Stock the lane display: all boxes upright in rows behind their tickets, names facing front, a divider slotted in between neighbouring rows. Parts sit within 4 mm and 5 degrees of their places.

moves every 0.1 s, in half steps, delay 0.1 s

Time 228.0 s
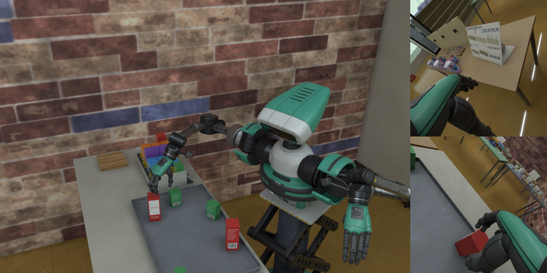C526 R452727591499600499429499429063t515508624i524585626m506586625r490540566l479539559e501692686 L608702476500600500532500595096t515512623i521394624m504394625r487393622l472396602e690691517

R531516363497452500500
R531518363497454500500e438464400
R532518366500454500500e445464393
R531516363500456500500e452472381
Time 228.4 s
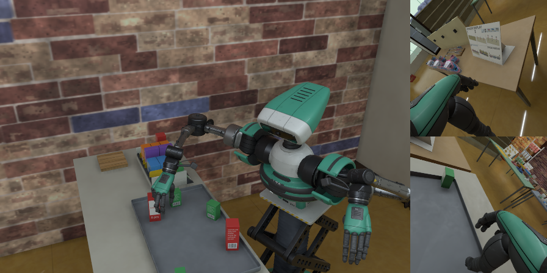C526 R458730563500600499458499409063t515508624i524585626m506586625r490540566l479539559e487685668 L608702476500600500532500595096t515512623i521394624m504394625r487393622l472396602e690691517

R533520364500460500500e462486375
R531518363497464500500e472494371
R531516363497464500500e483502367
R531518363497466500500e494512362
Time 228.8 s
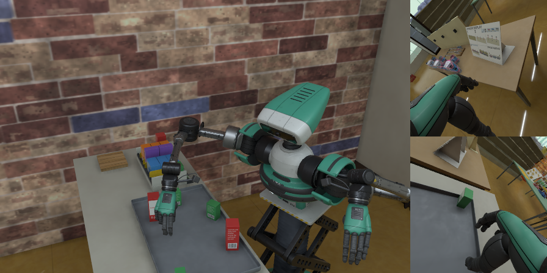C526 R465734533500600500489500401063t515508624i524585626m506586625r490540566l479539559e478681637 L608702476500600500532500595096t515512623i521394624m504394625r487393622l472396602e690691517

R532518361498470499500e508516360
R532518366500474500500
R529516376499476502500
R524514403499482502500
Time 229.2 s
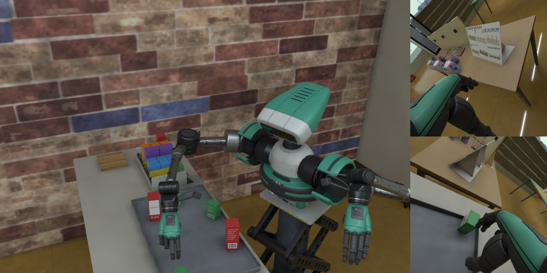C526 R472738506500600501511501401063t515508624i524585626m506586625r490540566l479539559e482685608 L608702476500600500532500595096t515512623i521394624m504394625r487393622l472396602e690691517

R516510429497488500500
R508504463
hold
hold
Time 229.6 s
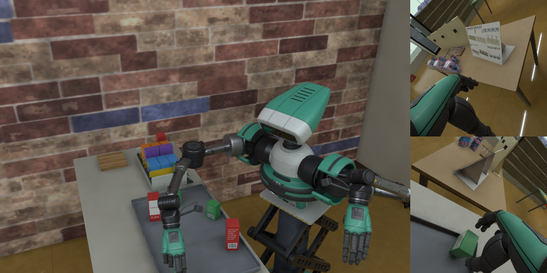C526 R475740493501600500518500402063t515508624i524585626m506586625r490540566l479539559e486688598 L608702475500600500532500595096t515512623i521394624m504394625r487393622l472396602e690691517

hold
R500522500
R502542501
R502550501
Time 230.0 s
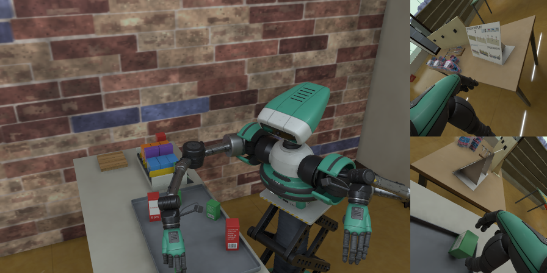C526 R475742494500600500518500402063t515508624i524585626m506586625r490540566l479539559e486690598 L608702476500600500532500595096t515512623i521394624m504394625r487393622l472396602e690691517

R499540502e501512498
R499524502
hold
hold
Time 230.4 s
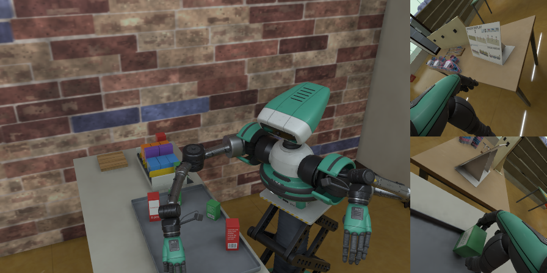C526 R474749494500600500518500402063t515508624i524585626m506586625r490540566l479539559e486692598 L608702476500600500532500595096t515512623i521394624m504394625r487393622l472396602e690691517

hold
Rt500503500i499498500m500497500
Rt500506500i499496500m500495500
Ri500496500m500495500
Rt500505500i500495500m500495500
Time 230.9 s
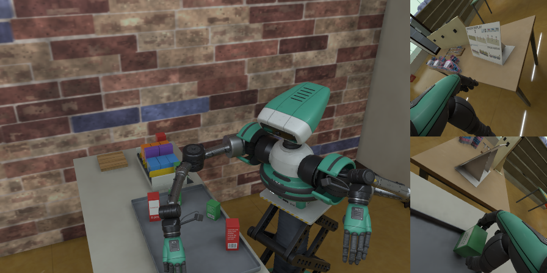C526 R475749494500600500518500402056t515512624i523582626m506582625r490540566l479539559e486692598 L608702476500600500532500595096t515512623i521394624m504394625r487393622l472396602e690691517

Rt500504500i500495500m500495500
Rt500504500i500495500m500495500
Rt500499500i500499500m501500500
Rt500506499i500498499m500498499r500500499l500500499
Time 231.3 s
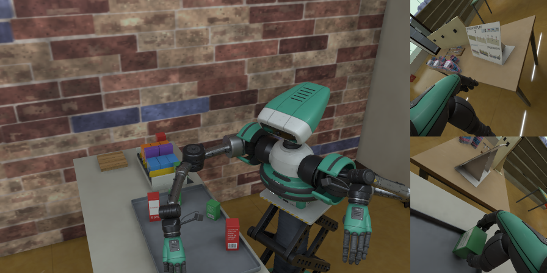C526 R475749494500600500518500402049t515514624i524578626m506578625r490540566l479539559e486692598 L608702476500600500532500595096t515512623i521394624m504394625r487393622l472396602e690691517

Rt501514498i499495499m500495499r500500497l500500497
Rt501518497i499492499m499492498
R500496500r500500497l501500497
R500476500t501517498i500490499m500491498r500500497l501501498
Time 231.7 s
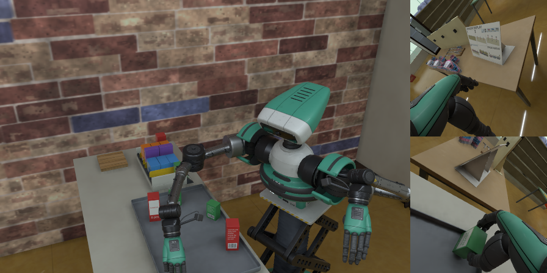C526 R475749494500600500518500402046t515517624i523578625m506578625r490540563l479539557e486692598 L608702476500600500532500595096t515512623i521394624m504394625r487393622l472396602e690691517

R499456504l501501498
R497452520r500500497l500500498
R495462544500498500500t501517497l500500498
R488472579r500501497l500500498
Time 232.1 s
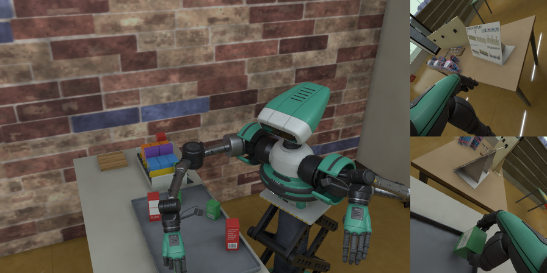C526 R474742496500600500518500402046t515516624i524577625m507577625r490540560l479540554e483688603 L608702475500600500532500595096t515512623i521394624m504394625r487393622l472396602e690691517

R483478608501496498500e466482607
R482478627501496498500i499491499r500501498l500501498e471482624
R482478632501496498500e482488629
R483478635501496498500e492498630
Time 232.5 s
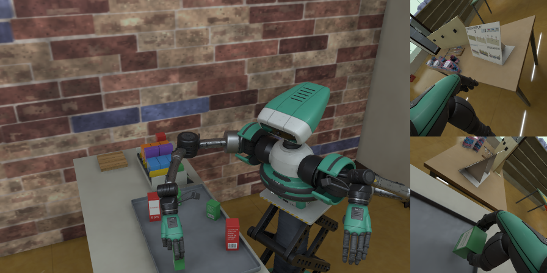C526 R472738514500600499520499402046t515516624i524577625m507577625r490541557l479540552e479685620 L608702476500600500532500595096t515512623i521394624m504394625r487393622l472396602e690691517

R482476637501494498500r499501499l500501499e503504625
R482478637501494498500e514504621
R480476635501494498500e525504619
R483476635e532508610
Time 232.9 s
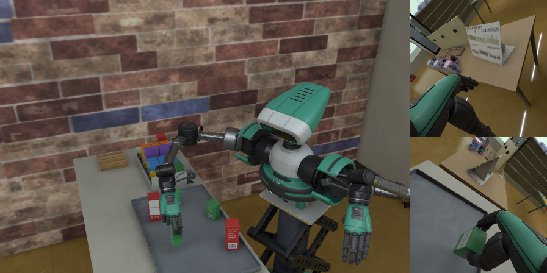C526 R468733542499600499523499403046t515516624i524577626m507577625r490542556l478542551e479685647 L608702476500600500532500595096t515512623i521394624m504394625r487393622l472396602e690691517

R483476635502496497500e540510606
R483478635502494497500e548510599
R480478635501494498500
R480478635503494500500
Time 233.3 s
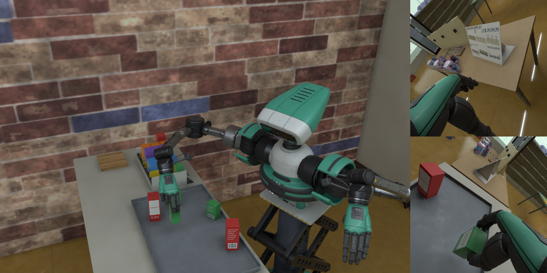C526 R465728572500600499527499404046t515516624i524577626m507577625r490542556l478542551e490688674 L608702476500600500532500595096t515512623i521394624m504394625r487393622l472396602e690691517

R482478637
R480478635501496498500
R480480635501494498500
R480484635t502518497r500501500
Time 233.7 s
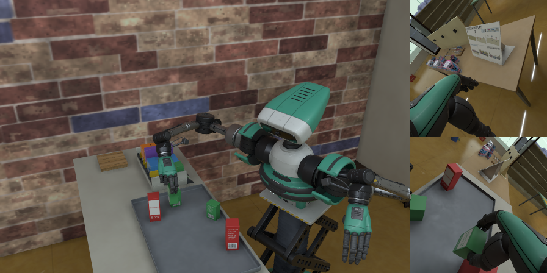C526 R461723600500600499529499404046t515516624i524577626m507577625r490542556l478542551e503691688 L608702476500600500532500595096t515512623i521394624m504394625r487393622l472396602e690691517

R480484635501496498500e550516540
R479486637501496498500e543520533
R479486637503494500500
R479488637503494500500
